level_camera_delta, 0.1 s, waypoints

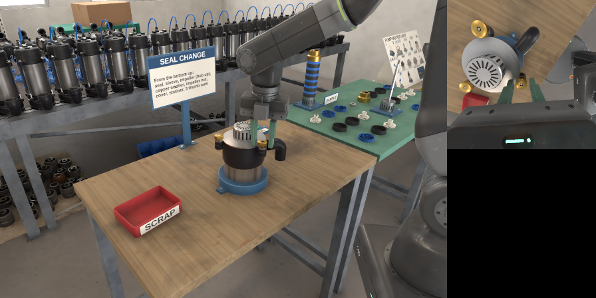R 97 375 716, 0 100 0, 94 0 -33, 33. Camera 534, 0 49 87, 100 1 0

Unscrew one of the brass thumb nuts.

R501500499500608500500
